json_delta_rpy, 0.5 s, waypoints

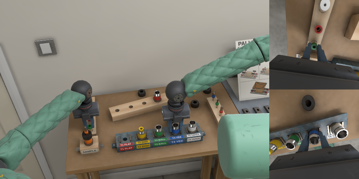R 668 -79 65, 0 0 -100, -23 -97 0, 34. L 845 272 50, 0 0 -100, -20 -98 0, 20. Base. Camera -167 324 1041, 75 -21 -63, -32 -95 -7

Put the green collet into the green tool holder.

{"right": {"position": {"x": -0.6, "y": 0.0, "z": 1.8}, "rotation": {"roll": 0.0, "pitch": -0.1, "yaw": 0.0}, "grip": 0.48}, "left": {"position": {"x": -25.1, "y": -43.6, "z": 64.1}, "rotation": {"roll": 0.1, "pitch": 0.4, "yaw": 0.1}, "grip": 0.00}}
